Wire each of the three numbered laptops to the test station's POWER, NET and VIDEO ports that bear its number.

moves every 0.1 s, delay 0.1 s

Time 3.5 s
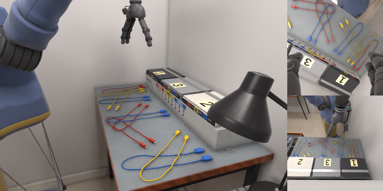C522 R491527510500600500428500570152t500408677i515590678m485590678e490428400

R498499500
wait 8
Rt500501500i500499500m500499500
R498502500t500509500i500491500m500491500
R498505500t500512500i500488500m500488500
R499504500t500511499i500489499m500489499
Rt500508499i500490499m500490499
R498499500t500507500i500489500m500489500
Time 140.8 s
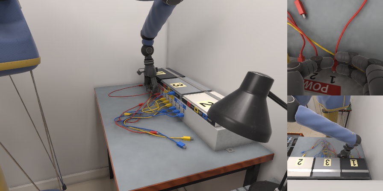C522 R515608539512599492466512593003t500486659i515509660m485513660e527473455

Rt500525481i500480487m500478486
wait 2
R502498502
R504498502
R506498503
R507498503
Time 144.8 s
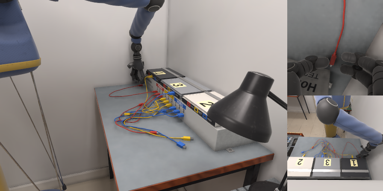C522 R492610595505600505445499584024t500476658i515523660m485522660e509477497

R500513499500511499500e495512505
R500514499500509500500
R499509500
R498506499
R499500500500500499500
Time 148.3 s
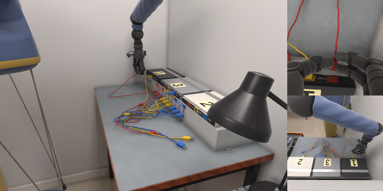C522 R494588576505600507464496593003t500485659i515509660m485512660e521464475

hold
hold
hold
hold
hold
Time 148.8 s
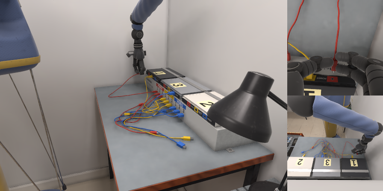C522 R494587575505600507464496593003t500485659i515509660m485512660e521464475

hold
hold
hold
hold
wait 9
R504499501498501499500
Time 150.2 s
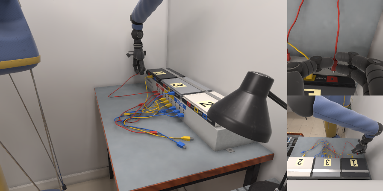C522 R494587575505600507464496593003t500485659i515509660m485512660e521464475

R509499503496501499500
R512500505495501499500
R511500505495500499500
R508501503
R505502502
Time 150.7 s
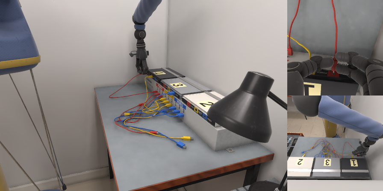C522 R500588577506600499465503594003t500485659i515509660m485512660e518463481

R503503501
R502503501
R501501501
R501499501
R502498501
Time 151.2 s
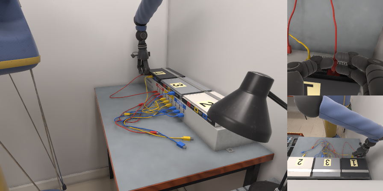C522 R502590578506600499465503594003t500485659i515509660m485512661e518464481

R502498501
hold
R501498500500501500500
hold
Ri500480487
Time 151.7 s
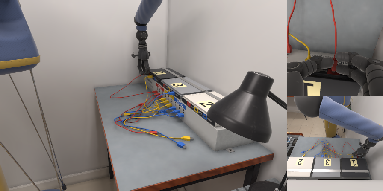C522 R502590578506600499465503594003t500485659i515509660m485512661e518465481

hold
R502498501
R504498501
R506499502
R508498502
R507498502
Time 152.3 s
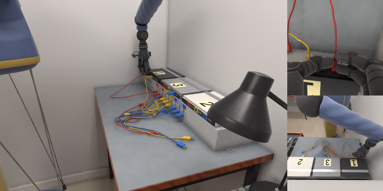C522 R504590579506600499465503594003t500485659i515509660m485512661e518465481

hold
hold
R501498500t500522484i500482488m500479488
R499497499t500509493i500495494m500492494
R498493498t500494498i500511498m500508498
R496487495t500487501i500516500m500513499
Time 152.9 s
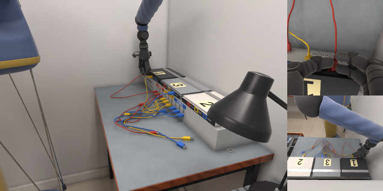C522 R504589578506600499465503594005t500486657i515512659m485514660e518464481

R491477482t500484503i500516501m500514500
R488472465500499500500t500491501i500509501m500509501e509468475
R495477449499498500500t500498499m500503500e512465463
R504484441499497500500t500501499e514479453
R513493438499496500500m500499500e515492445
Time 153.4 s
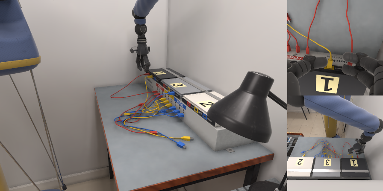C522 R502579559507600500463503593031t500473658i515526660m485526660e524452464

R518497438498496500500e514496442
R518498438498496500500e511497442
R517497439498495499500
R517497438498495499500
R517497438498496499500
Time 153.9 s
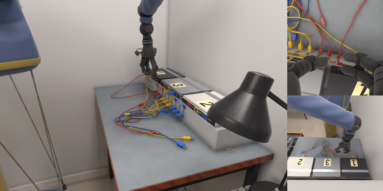C522 R512578526508600499455505589031t500473658i515526660m485526660e530449432

R518497438498496499500e501500436
R517497439499495499500e497500437
R517497440499495499500e494502436
R516500442498496499500e492506439
R514509451498497499500e492514451
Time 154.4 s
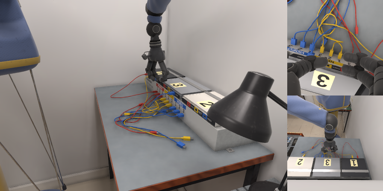C522 R523577493510599498448507585031t500473658i515526660m485526660e528450398

R510520464499497499500e493520464
R505528480
R501531492
R499529499
R498527500
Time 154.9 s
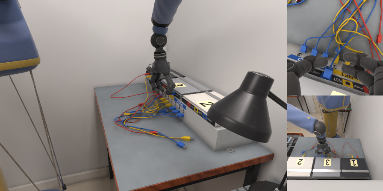C522 R526592483510599497446508583031t500473658i515526660m485526660e527459390

R498524500e502509507
R498523500e502509507
R499518500
R499512499
R498505500
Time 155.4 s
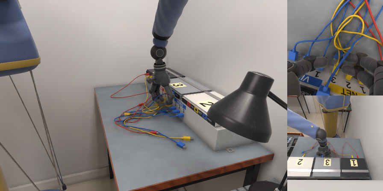C522 R527603482511599497446508584031t500473658i515526660m485526660e528463393

R498500500500500500500
hold
hold
R500500501t500504500i500496500m500496500
R502502502i500495500m500495500
R501504502t500504500m500495500
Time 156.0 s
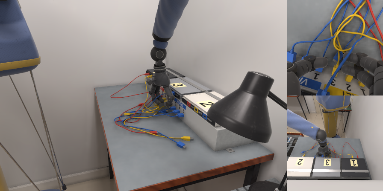C522 R527605483510599497446508584027t500475658i515524660m485524660e528464394

R500505501t500503500i500495500m500496500
R500505500t500503500
R500504500t500498500i500500501m500500501
R500502500t500504497i500496498m500495498
R501500501t500502500i500499500m500499500
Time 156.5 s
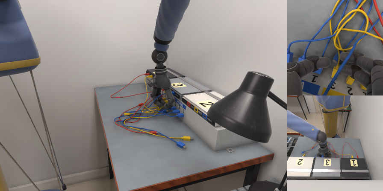C522 R528608483510599497446508584020t500478658i515520660m485520660e529466395

R502498501t500505498i500495498m500496498
R502498501t500509496i500492497m500492496
R503498501t500499501i500501501m500501501
R504498502
R505498502
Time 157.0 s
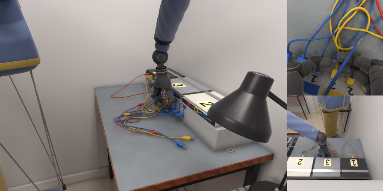C522 R528608483510599497445508583007t500485655i515513658m485517659e529466395

R506499502
hold
hold
hold
Rm500496499
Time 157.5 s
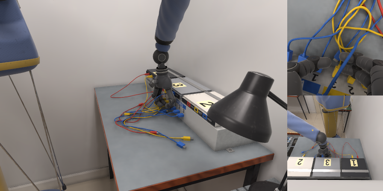C522 R529608484510599498445508583017t500480658i515518660m485522661e529466395

Rm500495499
R503498501
R503498500m500494499
R504499500
R505499500m500493498
R506499501m500492498
R507499501
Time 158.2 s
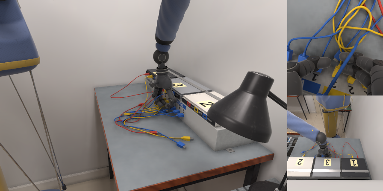C522 R529608483510599498444508583018t500480658i515518660m485522661e528466395

Rm500491497
Rm500490497
Rm500489497
Rm500489496
Rt500495500i500505500m500493496
R503499501t500493500i500507500m500496496
R499498500m500497497
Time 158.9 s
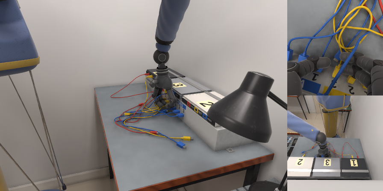C522 R530608483510599498444508583021t500477658i515520660m485522661e528466395

R495494500i500504500m500498497
R491488499m500499498
R491478499m500501500e500490496
R492469499m500504502
R496461499m500505502
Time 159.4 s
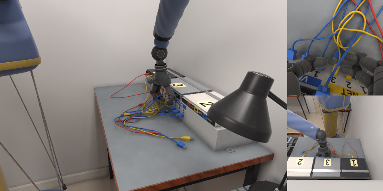C522 R527600483511599498446508583028t500473658i515525660m485522658e528462392

R497458499499498500500
R493462499500489500500m500502501e496485488
R487471499500478501500
R481484497500467501500
R477494496500460501500
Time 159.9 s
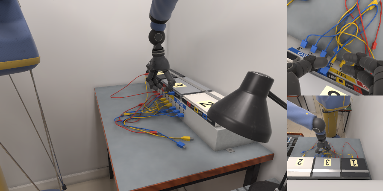C522 R522584482510599501423507564030t500473658i515526660m485525660e526456384

R475498495500457501500e494503481
R475498496500457502500e495501484
R474498497500456502500e495501484
R475499496500456502500e495501486
R475500496500457502500e496504489
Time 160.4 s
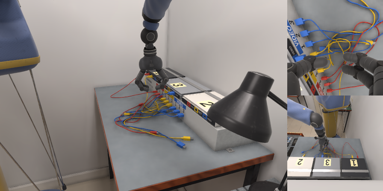C522 R510584480505600507400505496030t500473658i515526660m485525660e524456378

R476497496500457501500e497501492
R475498496499457501500e500498499
R474500497499457502500e501499504
R474501498499456502500
R475504496498456501500
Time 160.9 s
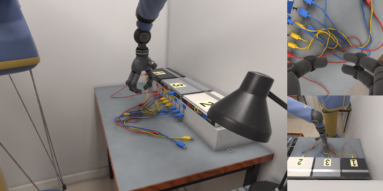C522 R496584478496600506440502420030t500473658i515526660m485525660e524455378

R475508496498456501500
R475514497499458501500e505504519
R478524497499464500500e507506522
R482531498499472500500
R487536499499480500500
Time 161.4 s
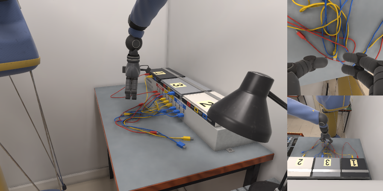C522 R485594476493600499506499400030t500473658i515526660m485525660e528458391

R491537498500487500500
R494527499501493500500e500520502
R495518499501496500500
R496509499e499514493
Re498509493
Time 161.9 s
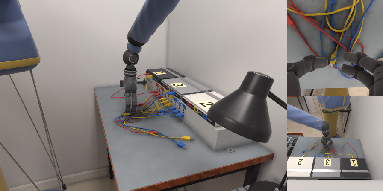C522 R482608476493600498521499402030t500473658i515526660m485525660e529466396

hold
hold
R488500500498505498500t500501500e501509505
R478502501496509497500t500504499i500497499m500498499e502519516
R478506502496509497500t500501500i500499500m500499500e502520520
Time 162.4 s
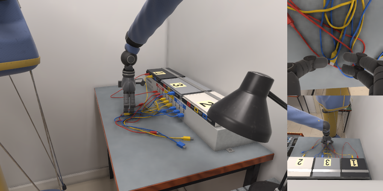C522 R479609476495600497516497401030t500473658i515526660m485525660e529469396

R485510501497507498500t500504499i500497499m500497499e501514518
R493511500t500499500i500500501m500500501
R499510499t500499501
R506506499i500501500
R510502500
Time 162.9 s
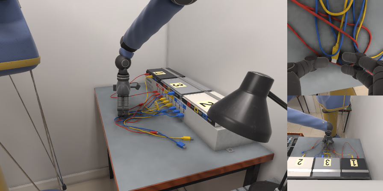C522 R476615476496600493508494401027t500475659i515524660m485524660e529476403

R512500500
R512499500
R510499500
R507499500
hold
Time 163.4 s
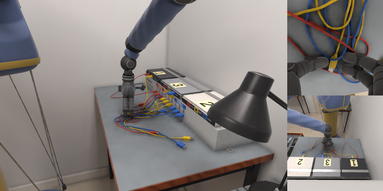C522 R482615476496600493508494401028t500474659i515524660m485524661e529476400

hold
hold
R500499500499505500500t500506500i500495501m500494500
R500499500499509500500
R500499500500509500500i500495500
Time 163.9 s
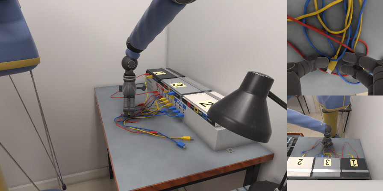C522 R483615476496600493501493400021t500478659i515522661m485520661e529476400

R500499500500508500500t500503500i500494500m500494500
Rt500503500i500494500m500494500
Ri500495500m500494500
Rt500504499i500494499m500494499
Rt500504499i500494499m500499499
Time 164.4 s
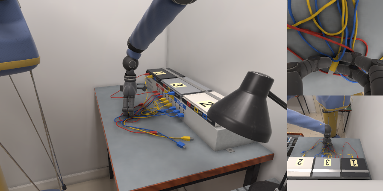C522 R483615476495600493494493400010t500481659i515515661m485513661e529476399

Rt500500499i500494499
Rt500501499i500499499m500498499
Rt500510494i500492495m500490495
Rt500519489i500485491m500483491
Rt500525483i500480487m500479487
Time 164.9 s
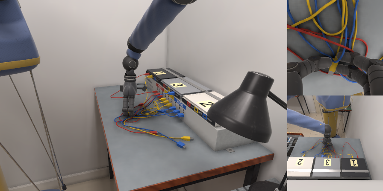C522 R483615476495600493494493400007t500483658i515512660m485513660e529476399

Ri500480487
R498497500t500524483m500477486
R497495500
R494493500t500525483m500476486
R491492500
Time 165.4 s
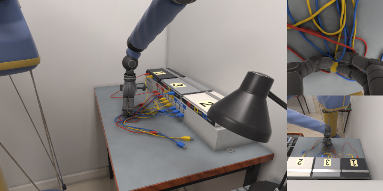C522 R482614476495600493494493400006t500484658i515510660m485514661e529476399

R486492501
R484492501i500480487m500475485
R489495500e501497502
R495497500
hold
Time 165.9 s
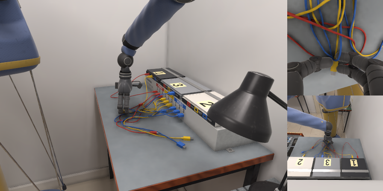C522 R477611476495600493494493400005t500484659i515510661m485514661e529475401

hold
hold
hold
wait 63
R499498500501502500500
R499496499501510500500
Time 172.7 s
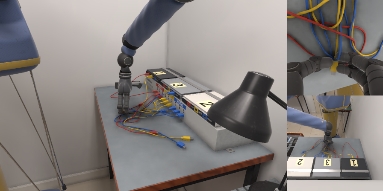C522 R477611476495600493494493400005t500484659i515510661m485514661e529475401

R500494497500519500500
R501491496500529500500
R502490496500536499500e495498479
R502489495500539499500e495496475
R502489495500539500500e494496474
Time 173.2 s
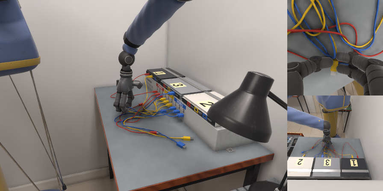C522 R478608474493600496456494411005t500484659i515510661m485514661e528474394

R502490492500538500500e493497470
R502491490500538500500e491498472
R502492488500539500500e490498470
R502492487500539500500
R501491487500538499500
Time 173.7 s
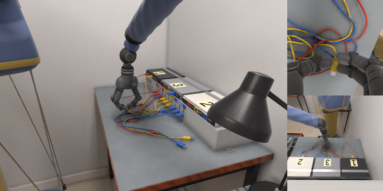C522 R480604469493600502405494469005t500484659i515510661m485514661e524472377

R501491487500537499500
R501493490500530500500
R500495493500520500500
R500497497500510500500
hold
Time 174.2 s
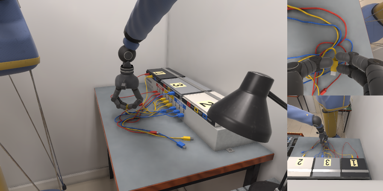C522 R481601464495600506402494520005t500484659i515510661m485514661e520472368

hold
hold
hold
hold
hold
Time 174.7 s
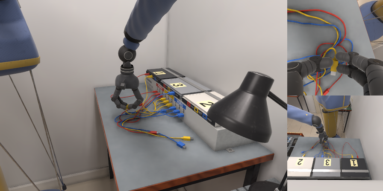C522 R481601464495600506403494523005t500484659i515510661m485514661e520472367

hold
hold
R498498500500501500500
hold
hold
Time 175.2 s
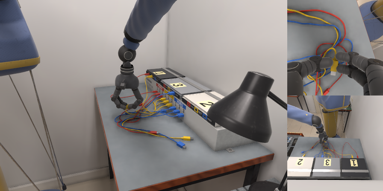C522 R481601464495600506403494523005t500484659i515510661m485514661e520472367

R499499500
hold
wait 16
R500489499499502499500e499495496
R503478497499504499500e497489489
R512466493499510499500e491486478
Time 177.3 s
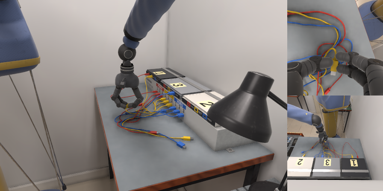C522 R482596463496600506404495526005t500484659i515510661m485514661e519470366

R522460486498517500500e485487467
R532468478498520500500e480489462
R541481473498519499500e478494461
R546492471497518499500
R547497471497517500500
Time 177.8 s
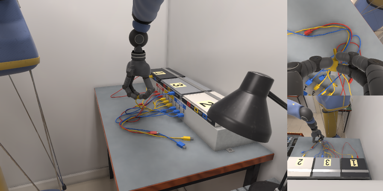C522 R501583452498600504417496556005t500484659i515510661m485514661e510466348

R546498470498517500500
R546498470498517499500
R545498470498517499500
R545498470497517499500
R543500473497517499500
